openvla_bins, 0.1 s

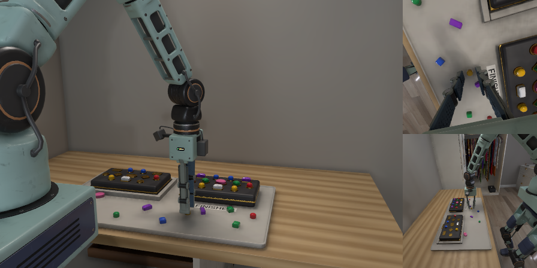R -36 173 924, 0 97 22, 25 -22 94, 30. Base. Camera 417, 0 -97 -23

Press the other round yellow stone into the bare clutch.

128 129 128 128 128 128 56 128 128 128
